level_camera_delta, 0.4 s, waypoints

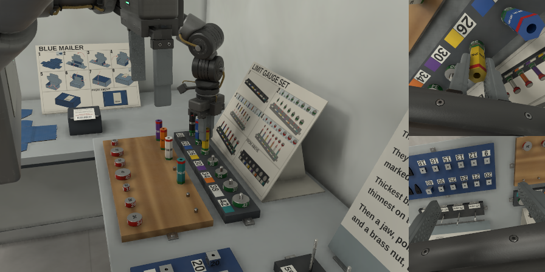R -72 153 511, 0 100 0, -40 0 92, 110. L 19 472 1051, 1 100 0, 67 0 74, 20. Base. Camera 540, 1 41 91, 100 -3 0

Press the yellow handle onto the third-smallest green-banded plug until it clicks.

R502500502500500500500 L499501501499500500512
